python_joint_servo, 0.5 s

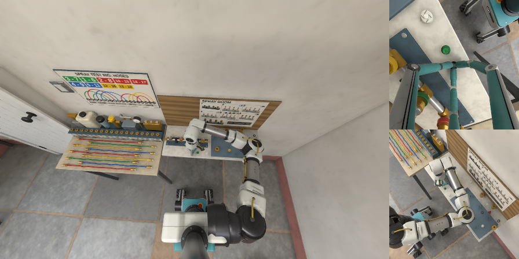R joints 77 24 -77 102 -106 99 138, 460 19 5, 0 0 -100, -46 89 0, 7, tips 0 -10 198, 9 5 198, -9 4 198. Torso joints 282. Base. Camera 125 -4 980, 47 1 -88, 1 -100 0
arm.servo_j([1.343, 0.414, -1.340, 1.772, -1.847, 1.722, 2.401])
arm.gripper.move(0.007)
arm.move_thumb(0.000, -0.010, 0.198)
arm.move_index(0.009, 0.005, 0.198)
arm.move_middle(-0.009, 0.004, 0.198)
torso.move(0.282)
base.move(0.000, 0.000, 0.000)

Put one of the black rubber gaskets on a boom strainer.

arm.servo_j([1.366, 0.411, -1.320, 1.778, -1.821, 1.748, 2.408])
arm.gripper.move(0.006)
arm.move_thumb(0.000, 0.004, 0.193)
arm.move_index(-0.010, -0.005, 0.190)
arm.move_middle(0.011, -0.006, 0.189)
